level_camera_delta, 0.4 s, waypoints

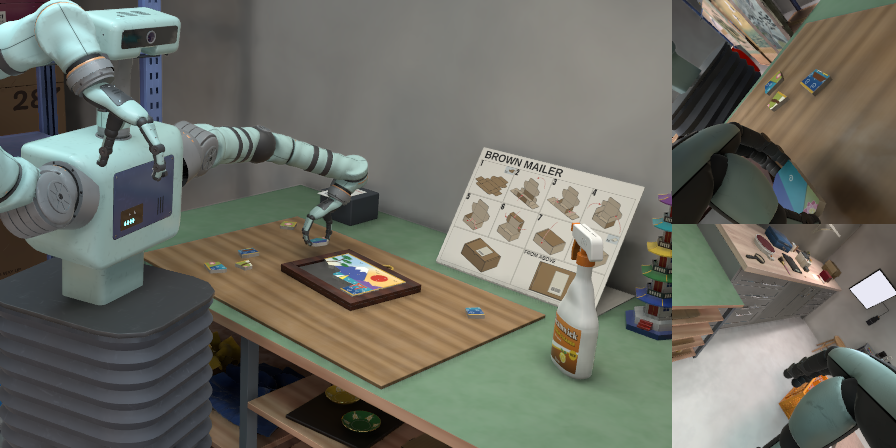R -267 338 1216, 0 100 0, 90 0 -44, 81, tips 13 -10 103, 18 89 104, 3 90 105. L -10 812 2277, 0 100 1, 81 0 58, 49, tips 13 -9 105, 17 -70 105, 3 -70 105. Base. Camera 874, 2 32 95, 100 -5 0

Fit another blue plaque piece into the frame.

L508496461499449500486t501489499i500508499m500503500 B500500500
